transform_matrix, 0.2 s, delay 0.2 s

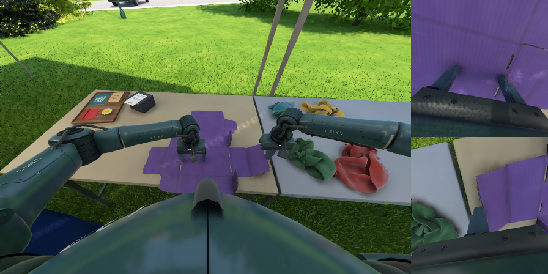R 438 -266 52, 0 -1 -100, 0 100 -1, 0. L 443 61 15, 0 0 -100, 1 100 0, 88. Base. Head 1 49. Camera 105 1 551, 66 1 -75, 1 -100 0
right matrix: -1.000 0.003 -0.001 0.438 0.003 1.000 -0.009 -0.266 0.001 -0.009 -1.000 0.052; gripper: 0.000
left matrix: -1.000 0.012 0.002 0.443 0.012 1.000 0.000 0.061 -0.002 0.000 -1.000 0.015; gripper: 0.088
base: 0.000 0.000 0.000
head: 0.011 0.850

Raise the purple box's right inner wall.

right matrix: -1.000 0.001 -0.001 0.440 0.001 1.000 -0.004 -0.218 0.001 -0.004 -1.000 0.093
left matrix: -1.000 0.024 -0.001 0.443 0.024 1.000 0.000 0.062 0.001 0.000 -1.000 0.004
